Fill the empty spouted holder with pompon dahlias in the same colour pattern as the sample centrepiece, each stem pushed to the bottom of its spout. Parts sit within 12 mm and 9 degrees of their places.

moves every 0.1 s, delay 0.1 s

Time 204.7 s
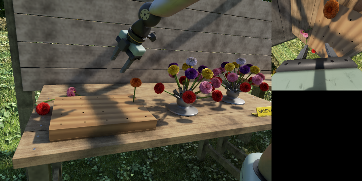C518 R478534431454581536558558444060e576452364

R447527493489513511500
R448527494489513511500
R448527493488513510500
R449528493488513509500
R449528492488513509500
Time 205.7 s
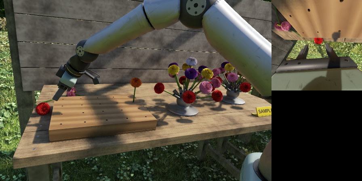C518 R423564421443578525503533406060e532484371

R490508500497503502500
hold
hold
hold
hold
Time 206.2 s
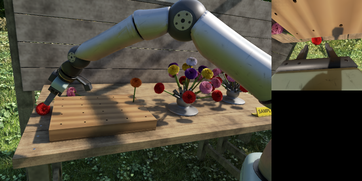C518 R417569421442578524497528404060e528490372

R496506502
R491512504501501500496
R487519506
R484522506500502500500
R484523508500501500496
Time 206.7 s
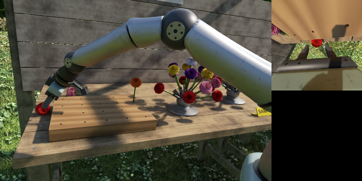C518 R413575423443578526496528404056e524496372

R486519506500500500500
R490514506
R493511504
R496506502
hold
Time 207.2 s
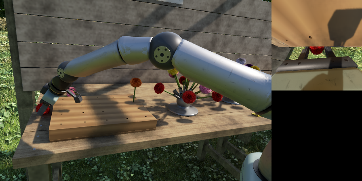C518 R407584426443578526495528404052e518510375

hold
R500500500500500500496
hold
hold
R500500500500500500496
hold
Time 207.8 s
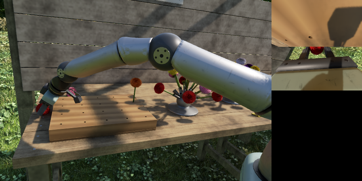C518 R406584426443578526495528404049e518510375

R500500500500500500496
hold
R500498500500500500506
R500496500
R500490500500500500506
R500484500e504493502
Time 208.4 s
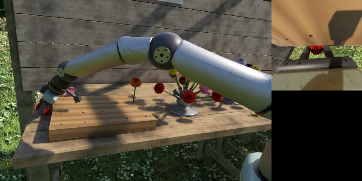C518 R406582426443578526495528404046e518510375

R500480500500500500506
R500479501
R500482500
R500486500500500500506
R500493499
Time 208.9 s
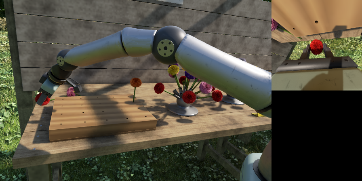C518 R407572426443578526495528404044e520506375

hold
R500501500500500500506
hold
R501499501
R505493502500499499506
R513486505501496497500
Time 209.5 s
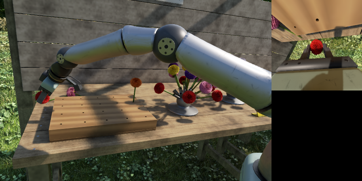C518 R407571426443578526495528404043e521505375

R525478508503491493500
R536473509503485489506
R540476509502479487500
R540484509500476487500
R538491508498474490500
